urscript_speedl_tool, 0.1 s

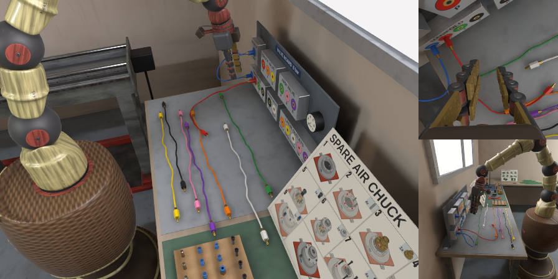R 39 549 977, 17 97 15, -22 19 -96, 27. Base. Camera 1506, -6 66 75, 100 9 0

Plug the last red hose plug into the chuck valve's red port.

speedl(in_tool([-0.087, 0.147, 0.017, -0.43, 0.00, 0.52]), a=5)
rq_move(204)
set_base([0.000, 0.000, 0.00])
